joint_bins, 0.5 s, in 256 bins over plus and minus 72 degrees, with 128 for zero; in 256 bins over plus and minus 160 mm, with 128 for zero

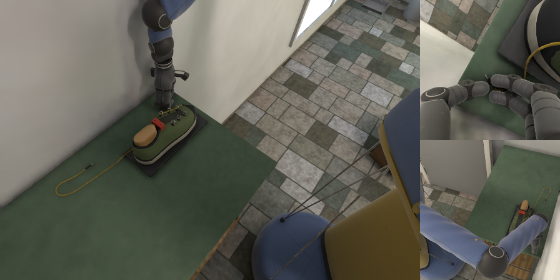R joints 90 54 -122 93 -58 -2 48, 735 -463 4, 0 1 -100, 15 99 1, 0, tips 0 -13 158, 15 11 160, -15 9 159. Torso joints 823. Base. Camera 585 218 792, -2 -54 -84, -100 -4 5

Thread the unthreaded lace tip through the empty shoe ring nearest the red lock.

128 128 128 128 128 128 128 17 128 127 128 128 129 128 128 131 128 128 128 128 128
